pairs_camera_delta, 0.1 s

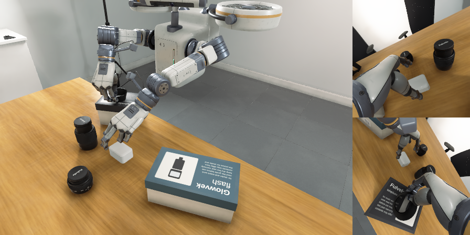R -240 -78 854, 6 67 74, -18 73 -66, 0, tips 15 41 124, 24 53 125, 5 53 125, -10 43 56, -22 42 51. L -191 68 726, -32 75 58, 60 -32 74, 92, tips 15 7 124, 24 -100 126, 7 -100 125, -10 -40 66, -22 -39 59. Camera 550, 2 -82 -57

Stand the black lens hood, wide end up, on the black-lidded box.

R: position x=+0 y=-3 z=-3 grip=+5 thumb thumb_x=+0 thumb_y=-6 thumb_z=+0 index index_x=+0 index_y=+6 index_z=+0 middle middle_x=+0 middle_y=+6 middle_z=+0 ring ring_x=+0 ring_y=-1 ring_z=+0 little little_x=+1 little_y=+0 little_z=+0 | L: thumb thumb_x=+0 thumb_y=+0 thumb_z=+0 index index_x=+0 index_y=+0 index_z=+0 middle middle_x=+0 middle_y=+0 middle_z=+0 ring ring_x=+0 ring_y=+0 ring_z=+0 little little_x=+0 little_y=+0 little_z=+0
